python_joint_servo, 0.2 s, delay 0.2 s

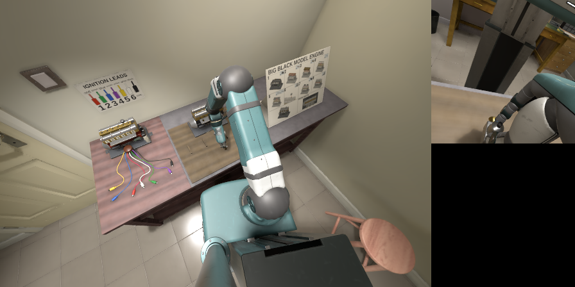R joints -10 53 98 69 -156, 430 40 944, -4 -26 -97, -99 15 0, 7, tips 15 31 125, 16 61 126, 6 44 68. Torso joints 774. Base. Head -9 60. Camera 6 163 1709, 49 -8 -87, -16 -99 0
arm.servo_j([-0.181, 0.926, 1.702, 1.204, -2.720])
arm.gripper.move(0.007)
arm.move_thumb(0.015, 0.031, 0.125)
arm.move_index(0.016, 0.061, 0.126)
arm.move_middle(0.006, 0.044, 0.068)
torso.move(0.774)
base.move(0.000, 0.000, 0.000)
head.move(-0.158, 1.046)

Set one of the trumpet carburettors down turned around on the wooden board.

arm.servo_j([-0.202, 0.954, 1.694, 1.183, -2.719])
arm.gripper.move(0.000)
arm.move_thumb(0.016, 0.036, 0.124)
arm.move_index(0.016, 0.055, 0.125)
arm.move_middle(0.006, 0.044, 0.069)
